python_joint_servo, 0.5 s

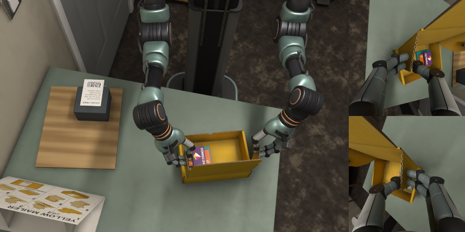R joints 23 -6 80 21 -90 73, 583 -92 189, 19 45 -87, 40 -85 -35, 0, tips 0 -9 145, 12 7 144, -12 6 146. L joints 10 -1 99 21 -88 92, 541 143 190, 33 -37 -87, -8 -93 36, 0, tips 0 9 145, 12 -4 145, -12 -8 146. Torso joints 881. Base. Camera 971 -113 1278, -44 -2 -90, -6 100 1
right.servo_j([0.403, -0.102, 1.405, 0.367, -1.578, 1.275])
right.gripper.move(0.000)
right.move_thumb(0.000, -0.009, 0.145)
right.move_index(0.012, 0.007, 0.144)
right.move_middle(-0.012, 0.006, 0.146)
left.servo_j([0.171, -0.022, 1.731, 0.358, -1.540, 1.608])
left.gripper.move(0.000)
left.move_thumb(0.000, 0.009, 0.145)
left.move_index(0.012, -0.004, 0.145)
left.move_middle(-0.012, -0.008, 0.146)
torso.move(0.881)
base.move(0.000, 0.000, 0.000)

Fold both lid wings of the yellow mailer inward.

right.servo_j([0.296, -0.134, 1.492, 0.375, -1.505, 1.455])
right.move_thumb(0.000, 0.005, 0.138)
right.move_index(0.012, -0.002, 0.142)
right.move_middle(-0.012, -0.005, 0.140)
left.servo_j([0.056, -0.064, 1.804, 0.318, -1.419, 1.799])
left.move_thumb(0.000, -0.005, 0.138)
left.move_index(0.012, 0.003, 0.143)
left.move_middle(-0.012, 0.005, 0.140)
